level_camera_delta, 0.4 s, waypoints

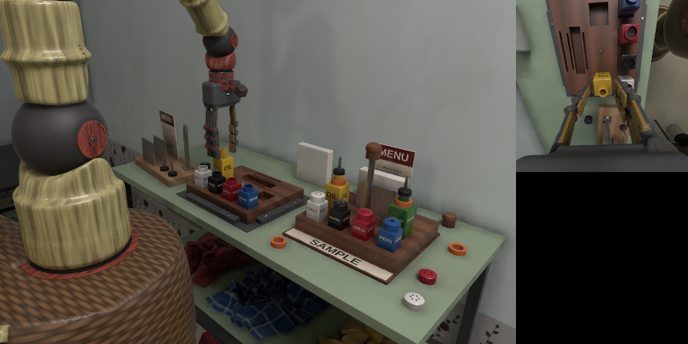R -92 337 1021, 0 100 0, -72 0 -69, 52. Base. Camera 460, 0 37 93, 100 -1 0

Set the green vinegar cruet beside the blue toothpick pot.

R544458492499530501506
